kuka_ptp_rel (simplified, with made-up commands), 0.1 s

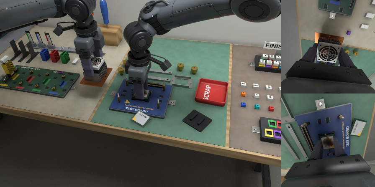R joints 27 11 -80 72 -53 -54 36, 276 1 35, 0 0 -100, -100 0 0, 37. L joints -12 12 -14 102 -71 -81 -3, 276 161 117, 0 0 -100, 100 0 0, 68. Torso joints 775. Base. Camera -335 -205 608, 70 24 -67, 28 -96 -6

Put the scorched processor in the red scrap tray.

R: PTP_REL {A1 -0.35, A2 0.82, A3 1.73, A4 2.41, A5 -2.98, A6 -1.27, A7 2.15}
R: GRIP(32.3)
L: GRIP(59.8)
